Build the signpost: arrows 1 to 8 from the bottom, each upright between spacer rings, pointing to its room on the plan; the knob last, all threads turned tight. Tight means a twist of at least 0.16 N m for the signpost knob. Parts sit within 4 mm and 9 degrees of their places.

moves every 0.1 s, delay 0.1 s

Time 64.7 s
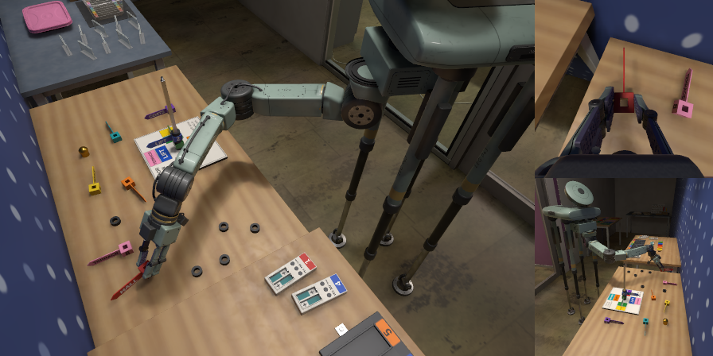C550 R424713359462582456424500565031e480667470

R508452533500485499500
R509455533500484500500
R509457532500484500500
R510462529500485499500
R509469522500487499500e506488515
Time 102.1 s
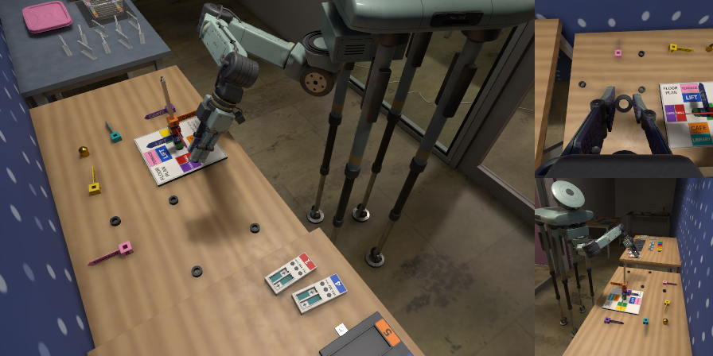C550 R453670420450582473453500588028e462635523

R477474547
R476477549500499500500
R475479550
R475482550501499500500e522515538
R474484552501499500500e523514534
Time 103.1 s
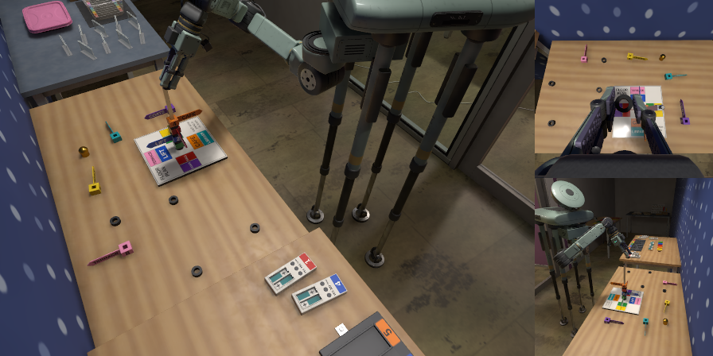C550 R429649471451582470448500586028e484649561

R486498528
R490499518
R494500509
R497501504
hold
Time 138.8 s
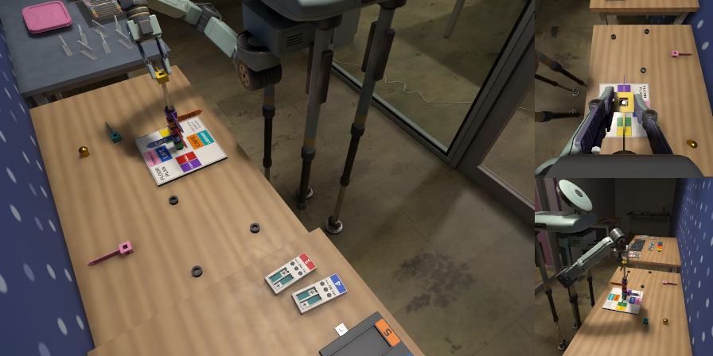C550 R421655486530582451414500449031e445659574

R500523500
R500531500e507521504
R500538501e510527505
R500539501e511527504
R500534500e508525502
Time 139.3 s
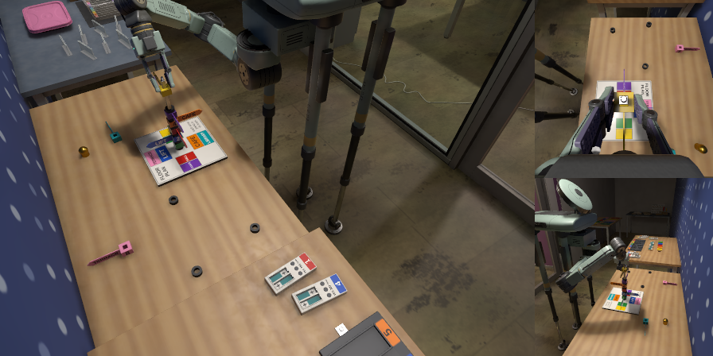C550 R421668486530582451414501449031e448669576

R500524500e506516501
R500516500e504511501
R499508500500500501517e503505501
R500503500
R500501500
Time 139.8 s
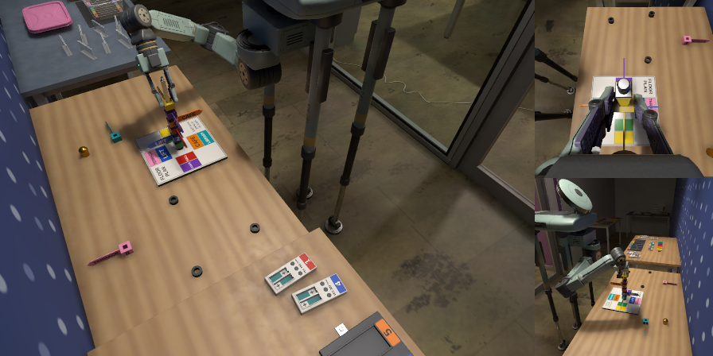C550 R421680486529582451414500449032e451678576

hold
hold
hold
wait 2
R498497504e502494502
R495494509e506487506
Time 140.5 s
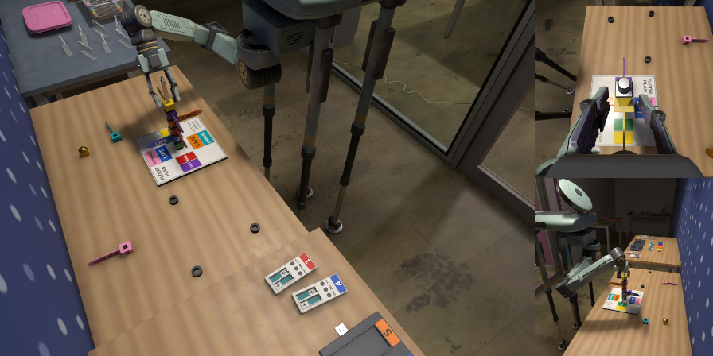C550 R421681486529582451414500449048e451678576

R491490516e510480509
R488486520500500500497e509480508
R486482522e508473507
R488479520500499500500e504471506
R492470512500496500500e497471500
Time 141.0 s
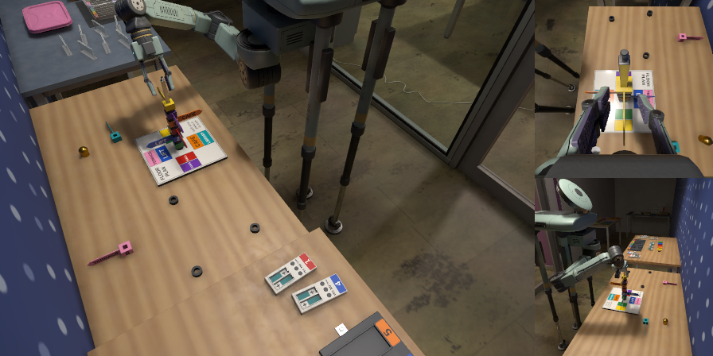C550 R415674495529582451414500449045e454668579

R498462502500494500500
R504457489500492500500e481470488
R510453479500491500500e478466484
R513454470500490500500e475464479
R515457465500491500500e475465476
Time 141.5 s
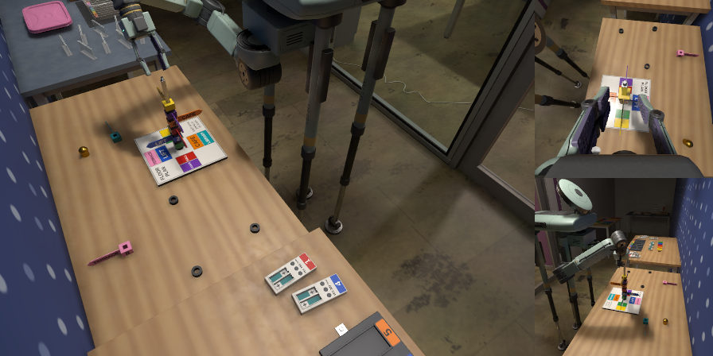C550 R417653491535582455421500439045e448653576

R516461461500491499500e475467473
R516463458500491499500e475468470
R516466454499492500500e471476465
R517470453499492500500e472478462
R517473452499491500500e475477460
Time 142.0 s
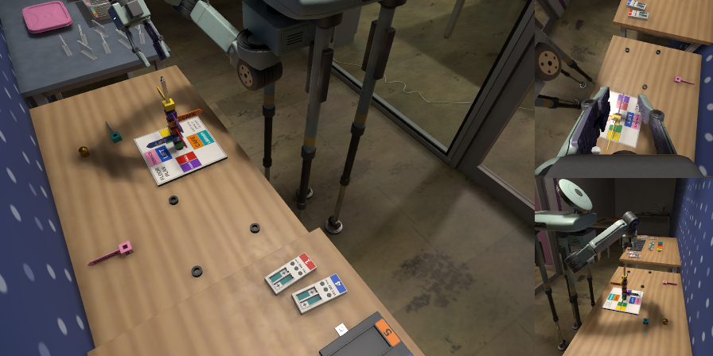C550 R424634470542582461432500427045e435636562

R516476451500492500500
R516479449500492500500e474484451
R516482447499491499500e469494442
R516485446499491499500e472497439
R516489446499491500500e476500436
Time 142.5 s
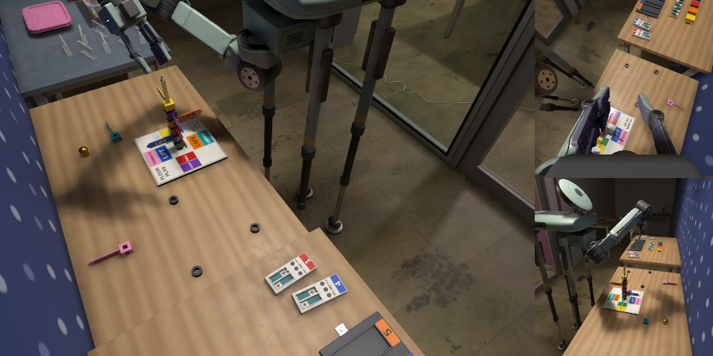C550 R432623444548582468444500417045e421627537

R516492446500491500500
R515497446499491500500
R514501444499491500500e496493443
R513506445499490500500e500494445
R513511446500490500500e502497445
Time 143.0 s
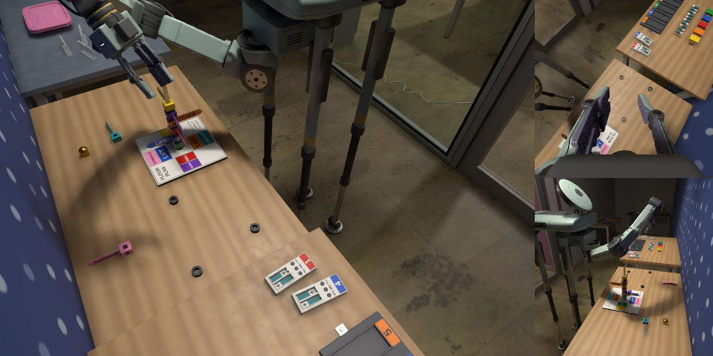C550 R439620416552582477459501409045e413624506

R512516447499489500500e504501446
R511521449499489501500
R510526451499488501500
R509532453499488500500
R507537456499488500500e510515455
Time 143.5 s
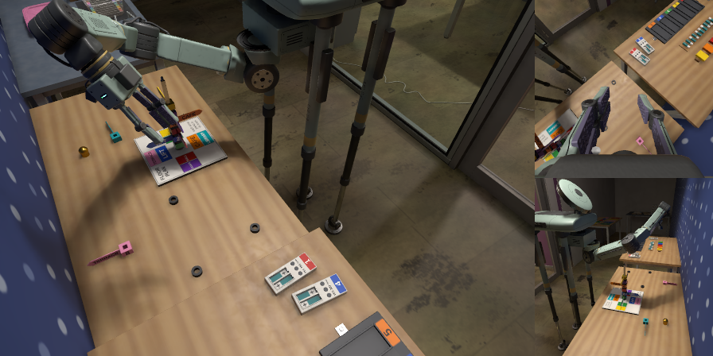C550 R445630390556582489479501402045e415626477

R505541461499487500500e511517459
R505545464500487500500e512517462
R504549469500487500500e511518467
R503551472499487501500e512519468
R503553477499487501500e511525472
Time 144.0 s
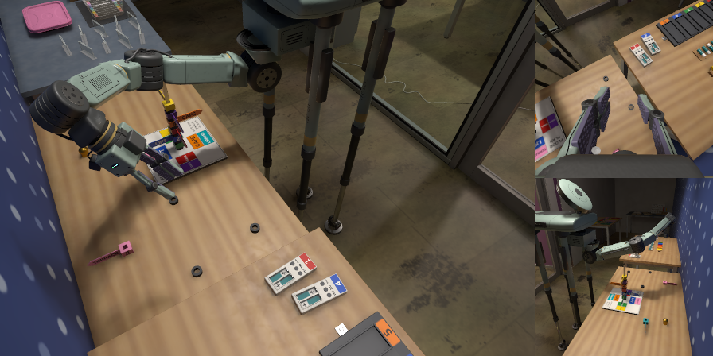C550 R448654370558582503505501400045e422637452

R503554480499487500500e511525473
R502554484500487500500
R501557487500487501500
R501557490499487501500
R501557493499488500500e508525487
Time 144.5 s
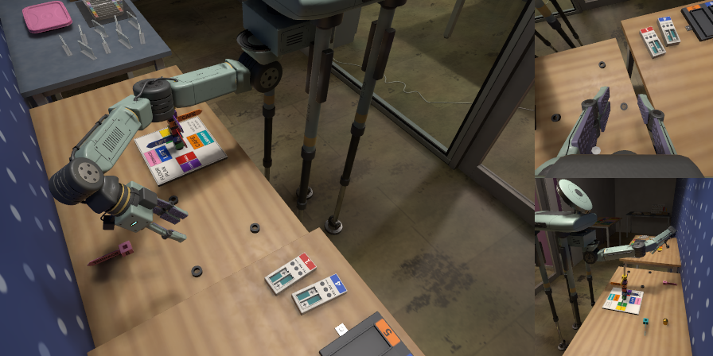C550 R449680362556582515526501403045e427648441

R501558496500488500500e509524489
R501557498500489501500e508524490
R502557500500489501500e507527491
R502552502499490500500e506525494
R503545504500492500500e504522498
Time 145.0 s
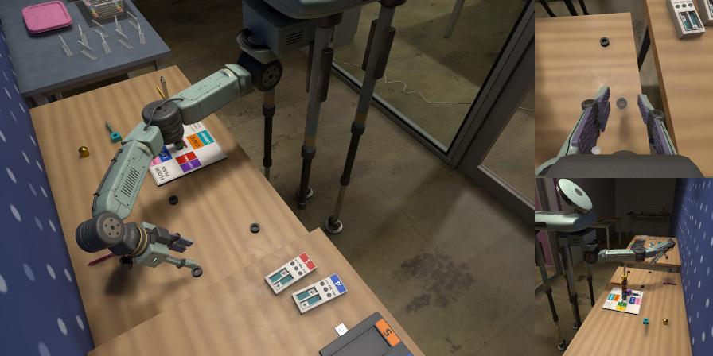C550 R450712361551582527547500412045e432664434

R502536504500495501500e502516499
R502526503500497501500e501513501
R502516502e499506503
R502510502
R501504501
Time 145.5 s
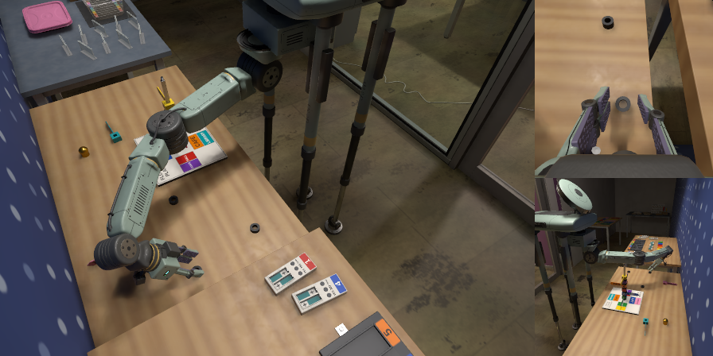C550 R451724362549582530552500414045e433669434

hold
R500501500
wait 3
R500503500
R500507501
R500513501
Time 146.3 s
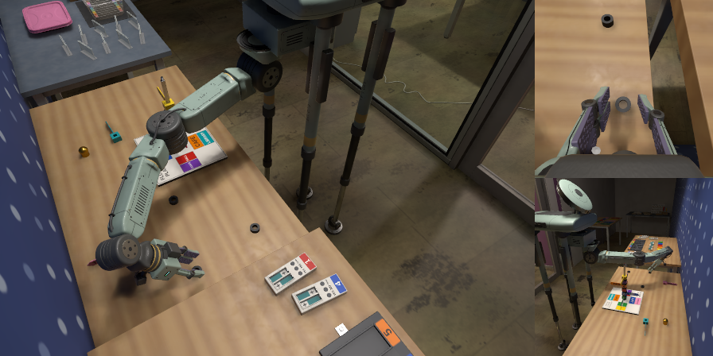C550 R451725363549582530551500414045e433670434

R500515501500500500476
R500511500
hold
R500501499
hold
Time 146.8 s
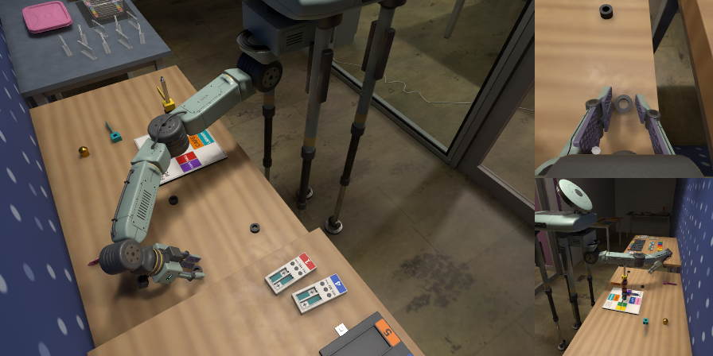C550 R451730363549582530551500414033e433673434

hold
hold
hold
R500501500500500500490
hold
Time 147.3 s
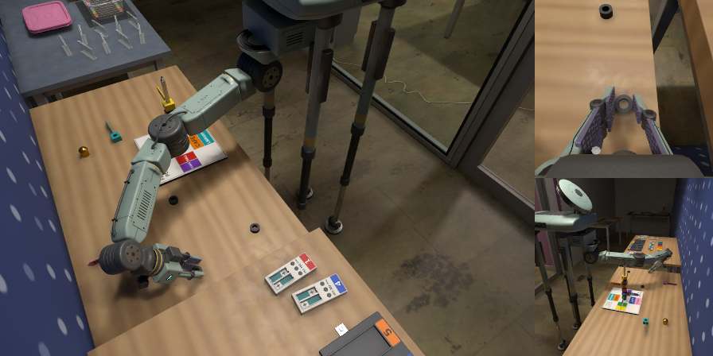C550 R451730363549582530551500414029e433673434

hold
R500496500
R500489500
R500477500
R502467500500502500500
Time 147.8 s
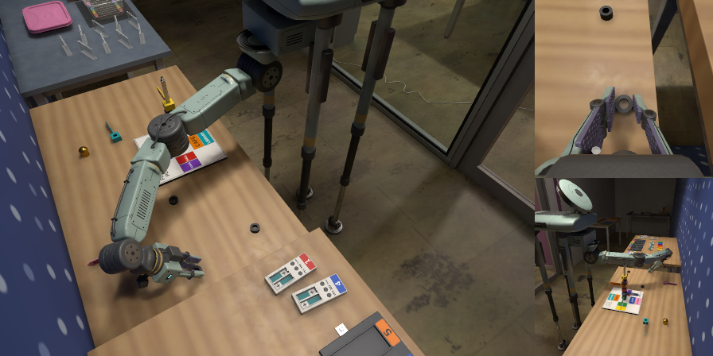C550 R451729363549582530551500414029e433672434

R504457499500504500500e493477506
R505449498500506499500
R505443499500508499500
R505443500500509500500e492474510
R505442502500510500500e492472509
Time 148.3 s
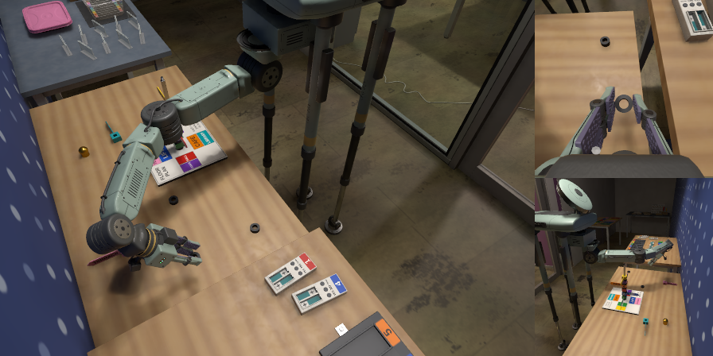C550 R453706362551582525544500410029e430662436

R504442503500511499500e492472512
R502443506501512499500e492474513
R500443507501511499500e494474514
R499445510500511500500e493474515
R497445512500512500500e492475520
